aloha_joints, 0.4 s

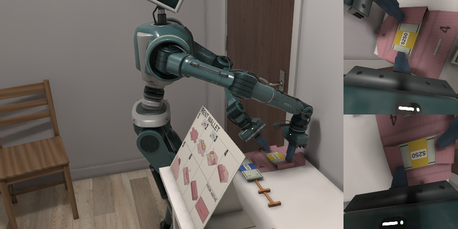R joints 78 36 -112 59 100 -71 10, 511 -317 27, -19 -4 -98, -20 98 0, 0. L joints 62 -20 -111 62 -155 59 33, 443 -226 30, 61 -27 -74, -79 -29 -54, 0. Torso joints 443. Base. Camera 66 -1637 828, -1 92 -40, 100 -1 -6
[1.083, -0.341, -1.940, 1.083, -2.706, 1.022, 0.582, 0.00, 1.362, 0.623, -1.957, 1.029, 1.738, -1.246, 0.181, 0.00, 0.443, 0.000, 0.000, 0.000]

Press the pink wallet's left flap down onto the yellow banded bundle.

[1.081, -0.322, -1.944, 1.098, -2.706, 1.018, 0.584, 0.00, 1.330, 0.623, -1.912, 0.992, 1.797, -1.250, 0.108, 0.35, 0.442, 0.000, 0.000, 0.000]
